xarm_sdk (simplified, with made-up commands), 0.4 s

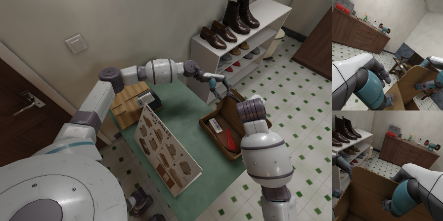R 829 16 1017, 8 20 -98, 99 -11 6, 1, tips 22 45 152, 32 67 154, 6 66 154. L 843 148 987, -24 -88 -41, -96 26 0, 29, tips 21 -33 152, 30 -84 154, 6 -82 154. Base. Camera 306 -97 1735, 26 44 -86, 79 -61 -7
right.set_servo_cartesian([829.4, 15.7, 1017.4, 176.5, -11.9, 84.3])
right.set_gripper_position(10)
right.move_thumb(22.3, 44.7, 152.4)
right.move_index(31.9, 66.7, 154.4)
right.move_middle(6.2, 66.3, 154.4)
left.set_servo_cartesian([842.7, 148.3, 986.9, 179.5, -65.7, -104.8])
left.set_gripper_position(209)
left.move_thumb(21.0, -33.3, 152.0)
left.move_index(29.8, -83.7, 154.3)
left.move_middle(6.3, -82.3, 153.7)
base.move(0.0, 0.0, 0.0)

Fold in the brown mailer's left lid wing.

right.set_servo_cartesian([825.2, -6.3, 1021.7, 176.3, -12.2, 84.3])
right.set_gripper_position(197)
right.move_thumb(21.3, 31.9, 153.3)
right.move_index(30.9, 82.0, 154.3)
right.move_middle(6.2, 82.3, 154.4)
left.set_servo_cartesian([844.2, 161.3, 1001.4, 180.7, -59.0, -105.6])
left.set_gripper_position(368)
left.move_thumb(21.2, -21.4, 153.3)
left.move_index(29.5, -96.5, 154.7)
left.move_middle(5.3, -94.6, 154.5)
base.move(-0.1, -0.2, 0.0)
